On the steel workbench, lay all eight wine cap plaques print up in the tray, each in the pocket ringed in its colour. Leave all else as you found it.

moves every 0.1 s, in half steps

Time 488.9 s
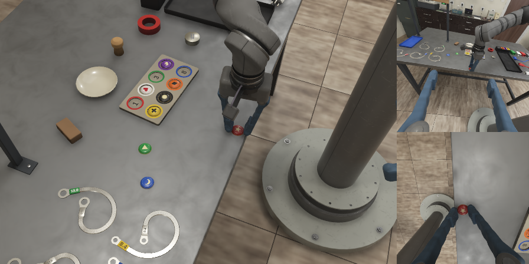C554 R526694389500600500404500527026e507606467 L578638345419546536541500591124e711586313

R523502490500528500500
R517500493
R513500496
R510502496
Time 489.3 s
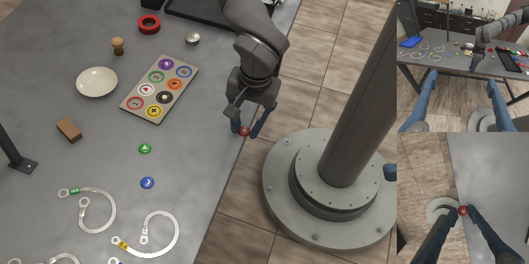C554 R529694388500600500408500539026e508606465 L578638344419546536541499591124e711586314

hold
hold
hold
R496496501
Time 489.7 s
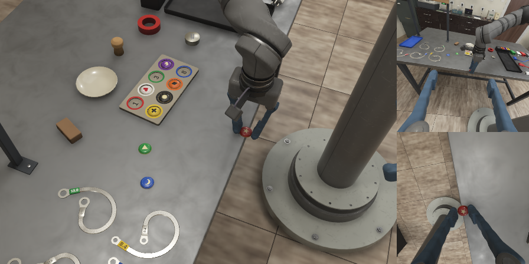C554 R530694388500600500408500539026e508606465 L578638344419546536541500591124e711586313

R494490501500500502500
R498488500507500515500
R507488495511500531500
R515494493517500542500
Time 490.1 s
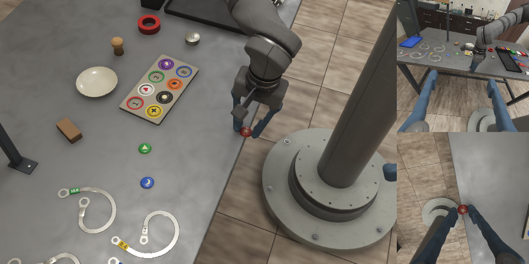C554 R530693388494600503408493539026e508604462 L578638344419546536541500591124e711586313

R513496492518500548500
R509502494520500549500
R507502495520500549500
R508506497520500549500
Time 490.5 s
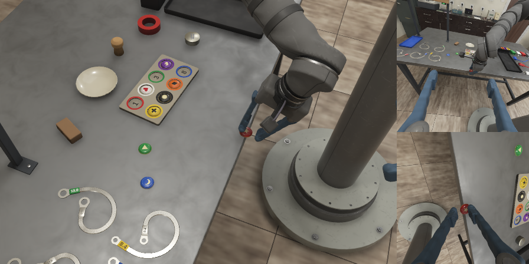C554 R532693387465592515415462536026e514601445 L578638344419546536541500591124e711586313

R504506497518500550500
R504508499518498550500
R502506498518498550500
R500504498520500549500
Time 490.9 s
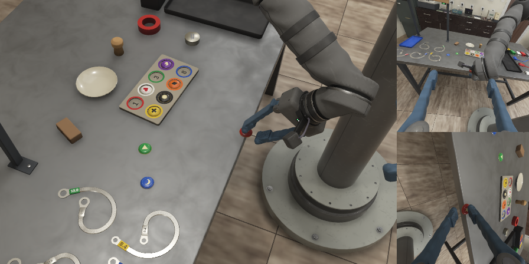C554 R532694387441577525429436530026e525601429 L578638344419546536541500591124e711586313

R498502500520500549500
R494500501520500549500e591536440
R494498503518500550500e590546455
R492496503518500550500e586558469
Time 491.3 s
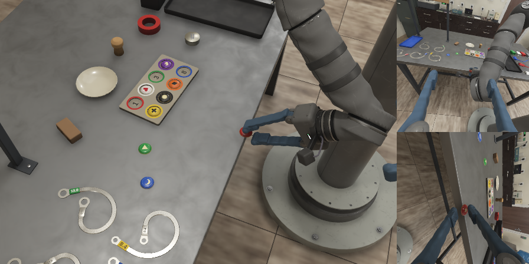C554 R531694387423555533450416521026e540606418 L578638344419546536541500591124e711586313

R492494503518498550500e589556473
R490492504520498549500e592558479
R490492502518498546500e587558489
R492494501514500532500e562546496
